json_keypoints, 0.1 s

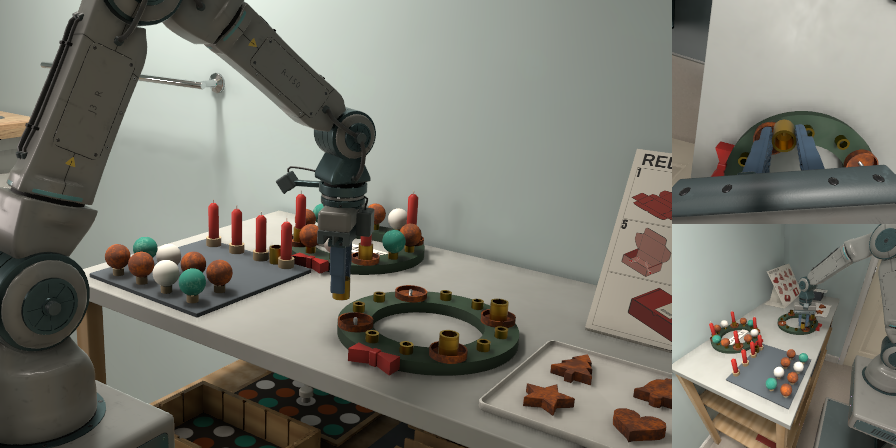R 480 -157 76, 1 0 -100, 93 37 1, 26. Base. Camera -449 -787 491, 79 55 -28, 58 -82 3
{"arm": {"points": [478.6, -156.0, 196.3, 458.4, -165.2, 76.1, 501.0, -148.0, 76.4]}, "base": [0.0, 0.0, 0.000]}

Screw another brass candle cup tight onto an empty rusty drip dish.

{"arm": {"points": [471.0, -183.3, 190.2, 454.2, -194.4, 70.2, 489.3, -174.9, 70.2]}}
